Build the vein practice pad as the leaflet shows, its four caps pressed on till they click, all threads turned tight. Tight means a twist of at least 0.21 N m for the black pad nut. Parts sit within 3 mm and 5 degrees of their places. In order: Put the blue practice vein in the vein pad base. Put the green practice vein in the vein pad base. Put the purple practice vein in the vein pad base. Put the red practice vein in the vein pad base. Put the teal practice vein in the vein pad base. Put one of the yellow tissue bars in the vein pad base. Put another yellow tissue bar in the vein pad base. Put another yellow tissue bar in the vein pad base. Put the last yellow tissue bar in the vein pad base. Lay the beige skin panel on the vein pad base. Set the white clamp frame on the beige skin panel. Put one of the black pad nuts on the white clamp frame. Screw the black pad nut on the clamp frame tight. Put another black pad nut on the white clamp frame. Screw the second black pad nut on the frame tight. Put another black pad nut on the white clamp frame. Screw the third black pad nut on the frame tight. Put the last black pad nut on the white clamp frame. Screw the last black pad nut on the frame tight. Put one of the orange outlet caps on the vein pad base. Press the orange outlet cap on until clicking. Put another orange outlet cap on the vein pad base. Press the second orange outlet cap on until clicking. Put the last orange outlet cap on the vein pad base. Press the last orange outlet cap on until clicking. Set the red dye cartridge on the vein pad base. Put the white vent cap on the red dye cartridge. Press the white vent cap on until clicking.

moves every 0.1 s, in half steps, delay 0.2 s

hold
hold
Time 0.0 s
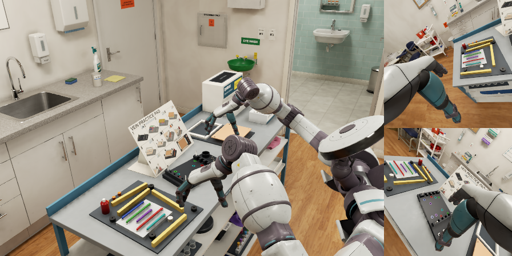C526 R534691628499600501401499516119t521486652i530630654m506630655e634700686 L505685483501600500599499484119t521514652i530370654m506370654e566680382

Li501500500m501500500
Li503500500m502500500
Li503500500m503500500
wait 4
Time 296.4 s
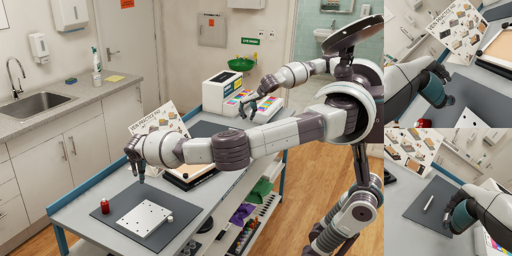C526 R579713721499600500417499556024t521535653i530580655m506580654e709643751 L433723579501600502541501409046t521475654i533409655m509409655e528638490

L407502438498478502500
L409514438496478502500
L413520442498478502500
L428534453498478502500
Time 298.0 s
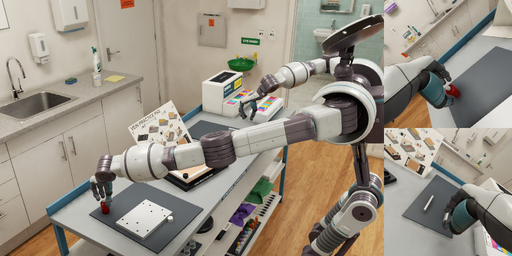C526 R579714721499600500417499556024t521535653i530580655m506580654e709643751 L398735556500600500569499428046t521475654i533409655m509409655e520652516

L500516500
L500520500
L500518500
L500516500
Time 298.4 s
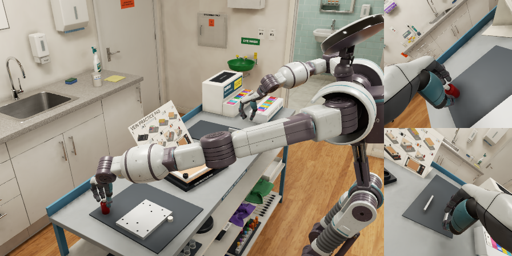C526 R580714721499600500417499556024t521535653i530580655m506580654e709643751 L398737556501600500569499428046t521475654i533409655m509409655e520653517

L500516500
L500510500
hold
hold
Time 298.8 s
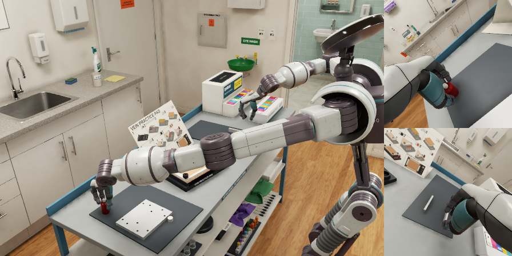C526 R579714721499600500417499556024t521535653i530580655m506580654e709643751 L398740555500600500569500428046t521475654i533409655m509409655e520655519

Lt500495500i500501500m500503500
Lt500492500i500505500m500506500
hold
Lt500494499i500505500m500506499
Lt500495499i500505500m500506499
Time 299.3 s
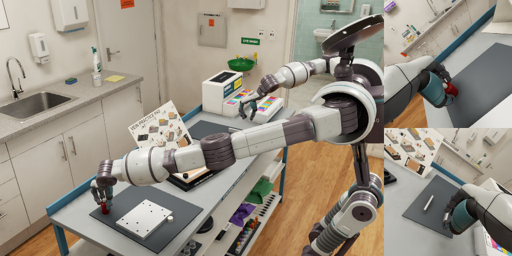C526 R579714721499600500417499556024t521535653i530580655m506580654e709643751 L398740555500600500569500428042t521472654i533409655m509410655e520656519

Lt500499500i500505500m500501500
Lt500501500i500505500
Lt501496499i500501499m499502499
Lt501489497i499503499m499505498
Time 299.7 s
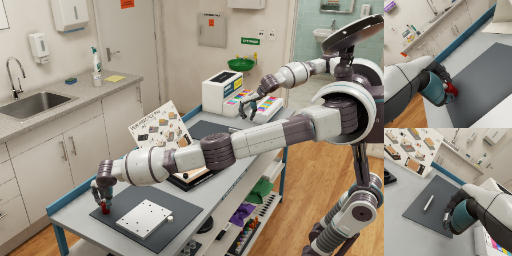C526 R579714721499600500417499556024t521535653i530580655m506580654e709643751 L398740555500600500569499428030t521467653i534416655m509416655e520656519

Li499502499
Lt501490498i499504499m500505499
Lt501490498i500505499
hold
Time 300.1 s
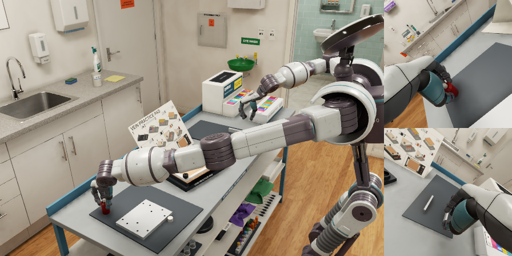C526 R579714721499600500417499556024t521535653i530580655m506580654e709643751 L398740555500600500569499428028t521465653i533417654m509416654e520656519

Lt500489498i500506499m500506498
hold
Lt500489497
L500490500t501488497m500507498
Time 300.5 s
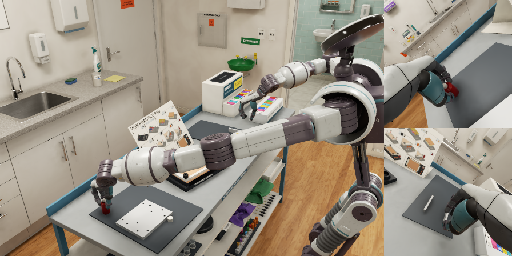C526 R579714721499600500417499556024t521535653i530580655m506580654e709643751 L398740555500600500569500428028t522465653i534417655m509417655e520656519

L500474500
L500452502t501487497
L504432504
L513418511t501486496i499507498e504438452
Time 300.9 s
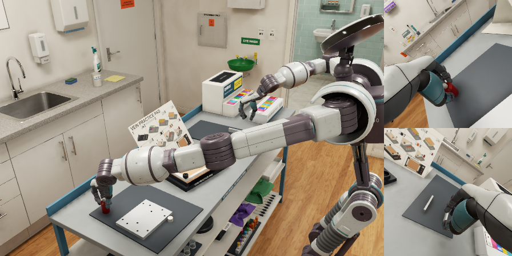C526 R579714721499600500417499556024t521535653i530580655m506580654e709643751 L398739555500600500569499428028t521465653i534417655m509417654e520655518

L526406524t501485496m499508497e509426439
L544412542e516426433
L563434558e520436433
L576458571e521446442
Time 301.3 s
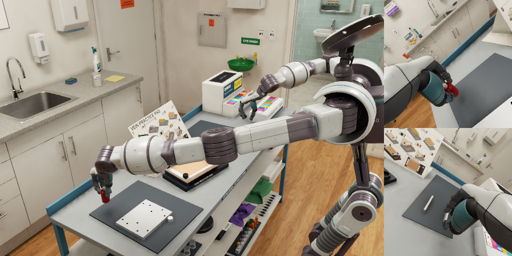C526 R579714721499600500417499556024t521535653i530580655m506580654e709643751 L399725557500600499569499428027t521465653i534417655m509417655e521643508

L582480577e518458455
L583492582e515466467
L585496584e510466481
L585500582
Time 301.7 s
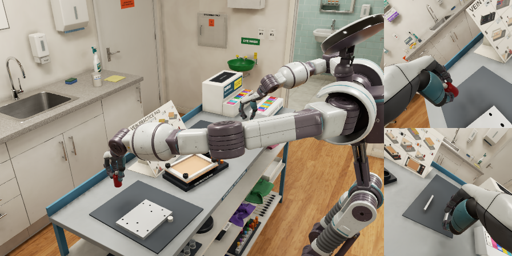C526 R580714721499600500417499556024t521535653i530580655m506580654e709643751 L412714569500600499570499428027t521465653i534417654m508417654e525632496

L585498582
L585498580e502476500
L585498580e499474506
L585498582
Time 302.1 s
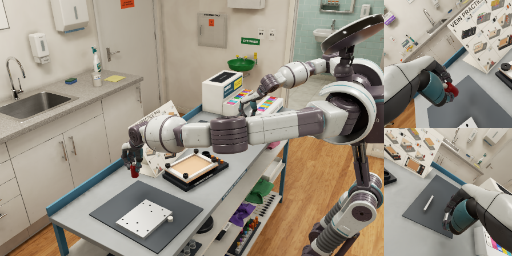C526 R579714721499600500417499556024t521535653i530580655m506580654e709643751 L431713587500600499570499428027t521465653i534417654m508417654e527625493

L585500582e495500512
L585500580
L586502578
L585500580500502498500
